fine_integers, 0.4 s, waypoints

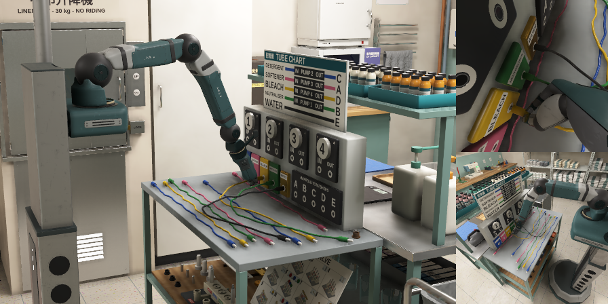R 687 148 52, 51 62 -59, 0 -69 -73, 0, tips 15 38 124, 16 56 125, 6 43 68. Camera -388 -2023 707, 40 89 -22, 91 -41 0
68652,14815,5173,-22611,2659,-6247,0,1523,3846,12400,1620,5556,12516,649,4349,6826

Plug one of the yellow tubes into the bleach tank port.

69533,15037,5382,-22608,2653,-6251,0,2019,7238,10605,2314,2252,10615,645,4356,6429
